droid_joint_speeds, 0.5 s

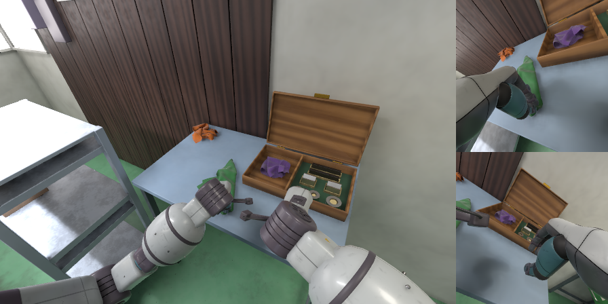R joints 83 50 -69 125 24 -80 71, 704 -137 990, 26 0 -97, 97 -1 26, 34, tips 21 31 153, 30 85 154, 6 85 154. L joints 48 11 -28 111 -15 -107 55, 706 118 875, 5 2 -100, -82 -57 -5, 0, tips 19 -50 153, 31 -62 155, 6 -57 153. Torso joints 474. Base. Camera 289 -205 1554, 65 45 -61, 52 -85 -8

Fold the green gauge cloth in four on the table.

[0.00, 0.00, 0.00, 0.00, 0.00, 0.00, 0.00, 0.71, 0.000, 0.000, 0.000, 0.000, 0.000, 0.000, 0.000, 0.000, 0.000, -0.01, 0.00, 0.00, 0.00, 0.00, 0.01, 0.00, 1.00, 0.000, 0.000, 0.000, 0.000, 0.000, 0.000, 0.000, 0.000, 0.000, 0.000, 0.000, 0.000, 0.000]
